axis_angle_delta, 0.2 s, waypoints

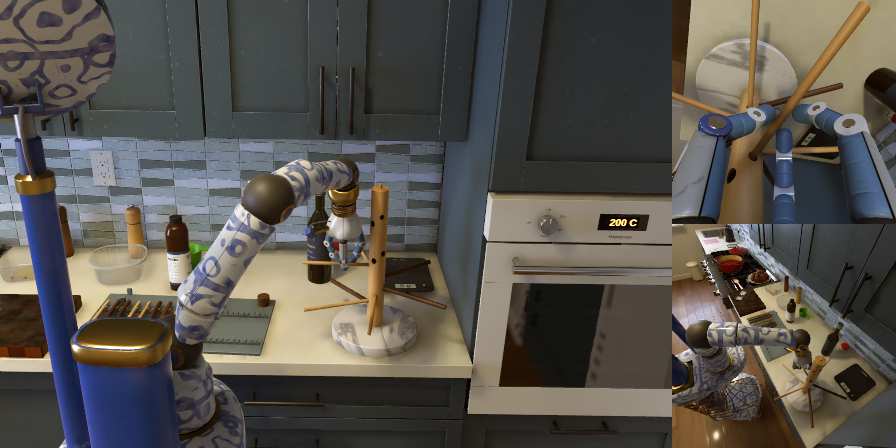R 477 -310 204, 20 -3 -98, 98 0 20, 20, tips 0 -18 147, 16 9 146, -15 9 146. Base. Camera -969 -372 906, 92 6 -38, 7 -100 1

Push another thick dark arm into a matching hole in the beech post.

position: 0.0 0.5 1.0; rotation: 0.49 -0.08 0.87 0.3; gripper: 2.5; thumb: 0.0 -0.3 0.0; index: 0.1 0.1 0.0; middle: -0.2 0.2 0.0
base: 0.0 0.0 0.0
